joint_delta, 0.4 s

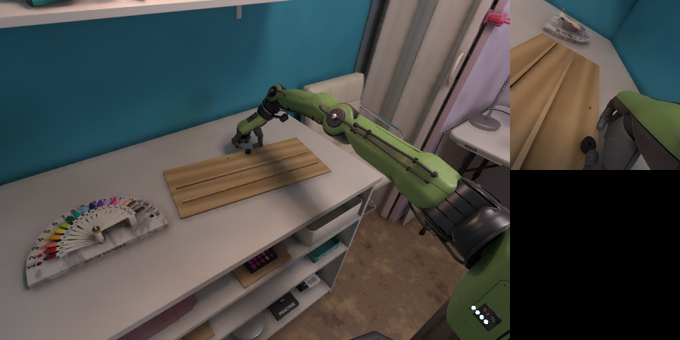R joints -53 97 22 65 103, 306 -774 29, 2 1 -100, 99 -12 2, 20, tips 17 22 107, 17 71 108, 6 43 74, -10 40 66. Torso joints 557. Base. Camera 574 68 659, -26 -73 -64, -95 30 4

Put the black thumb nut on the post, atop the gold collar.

R498491529463495499m500500500r500500500 T495 B500500500
